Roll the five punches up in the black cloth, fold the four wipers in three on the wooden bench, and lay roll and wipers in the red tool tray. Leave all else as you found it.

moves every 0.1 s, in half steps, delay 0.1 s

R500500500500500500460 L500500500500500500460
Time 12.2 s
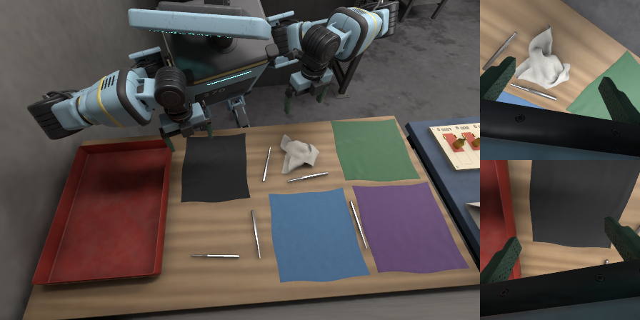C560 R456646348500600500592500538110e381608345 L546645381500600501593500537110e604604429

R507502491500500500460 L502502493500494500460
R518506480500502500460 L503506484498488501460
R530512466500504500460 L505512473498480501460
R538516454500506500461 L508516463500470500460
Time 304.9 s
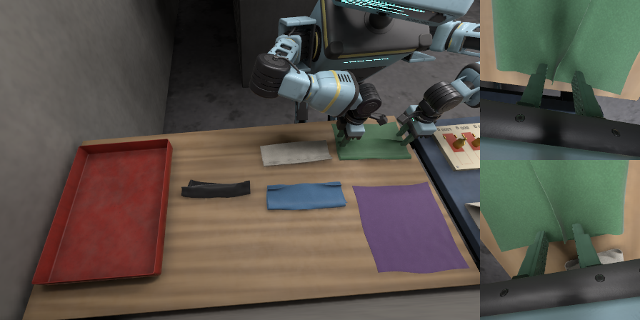C560 R589685374500600500499500400034e515611378 L647687374500600500501500600034e718612396

R500500513e501494502 L500500513
R500500511e505492502 L500502511
R501502508 L498502507
R500502506 L500502504
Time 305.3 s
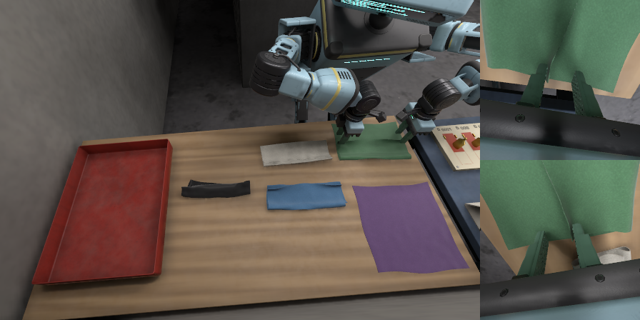C560 R589685376500600500499500400034e516609379 L647687377500600500501500600034e719611396

Le501494502
hold
hold
hold
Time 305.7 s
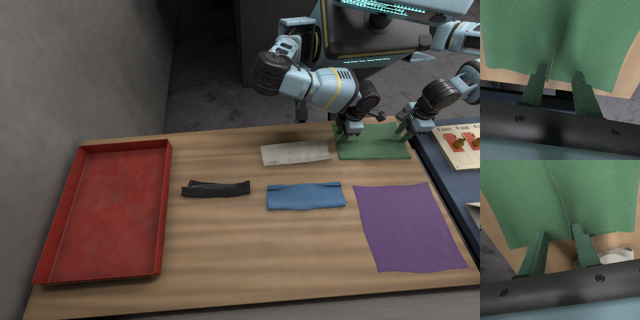C560 R589686377500600500499500400034e516609379 L647687377500600500501500600034e718611397

R501504502 L500504504
R500508504 L500508506
R500510506 L500510506
R500508506 L500508504
hold
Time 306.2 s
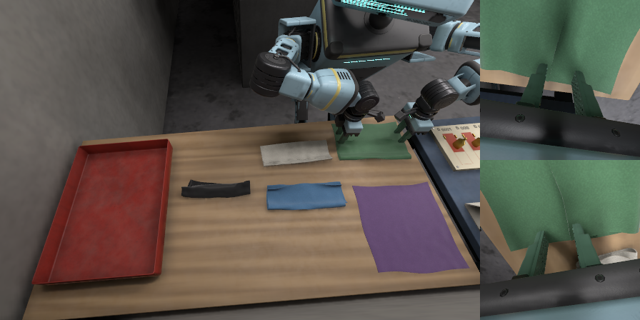C560 R589687378500600500499500400034e516610379 L647688378500600500501500600034e718611396

hold
hold
R500492500 L501492502
R501482502 L500482504500498500500
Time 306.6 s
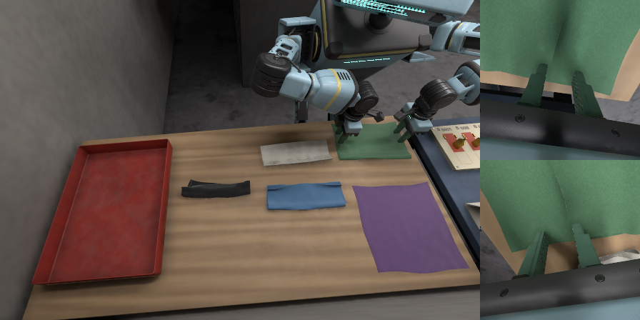C560 R589687378500600500499500400034e516610378 L647688378500600500501500600034e718611396

R501474508 L500474511500496500500
R500474517 L502472518501494502500
R501480527500502500500 L503478526501492502500
R502488533500504500500 L504488535500490500500
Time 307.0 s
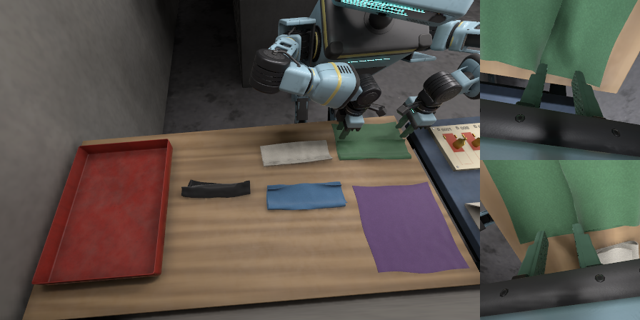C560 R589682381500600500498500400034e515608380 L647683381500600500497500600034e720609398

R501494536 L503496537500490500500e502486510
R499500537502504499500 L503500537500490500500
R500504534e505488502 L504504535502490499500
R500506528500504500500 L502506529502492499500
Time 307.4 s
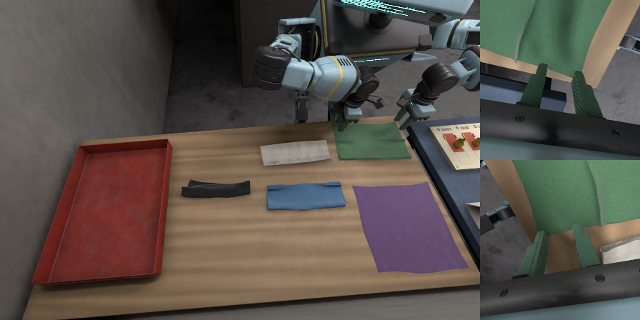C560 R589681389500600500495500400034e516606380 L648682390500600500490500599034e721606401

R499504522 L502506523500494500500
R500504517500502500500 L502504516500496500500
L501502508
hold
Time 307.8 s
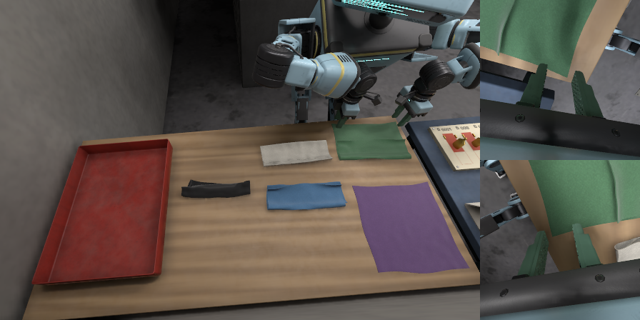C560 R589682393500600500494500400034e517604380 L648683394500600500486500599034e722606401

hold
R500506500 L498504501
R500510500 L498510501498500501500
R500514500498500501500 L500514500
R500518500496500500500 L499516498496500500500
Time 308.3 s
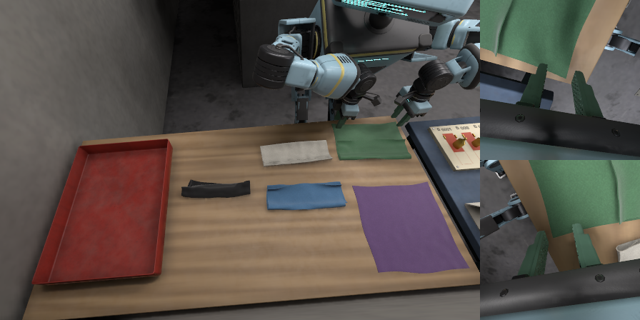C560 R589683393500600500494500400034e518605380 L648684394500600500486500599034e722607401

R500520500 L497518499
R500518500497500499500 L497518499497500499500
R500514500 L499516498497500499500
R500510500498500501500 L500510500498500501500
